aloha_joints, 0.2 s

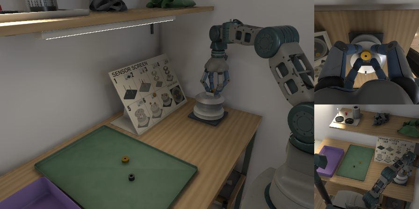R joints 87 -55 39 60 0 82 -166, 475 -421 136, 0 0 -100, -70 72 0, 37, tips 0 -28 157, 28 0 157, 0 28 157, -28 0 157. Torso joints 592. Base. Camera 119 498 532, 55 -71 -45, -80 -60 -3
[1.523, -0.964, 0.682, 1.039, 0.002, 1.424, -2.902, 0.23, 0.000, -0.028, 0.157, 0.028, 0.000, 0.157, 0.000, 0.028, 0.157, -0.028, 0.000, 0.157, 0.592, 0.000, 0.000, 0.000]

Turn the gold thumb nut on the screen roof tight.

[1.524, -0.964, 0.683, 1.042, 0.001, 1.421, -2.893, 0.18, 0.000, -0.024, 0.156, 0.025, 0.000, 0.156, 0.000, 0.024, 0.156, -0.024, 0.000, 0.156, 0.592, 0.000, 0.000, 0.000]
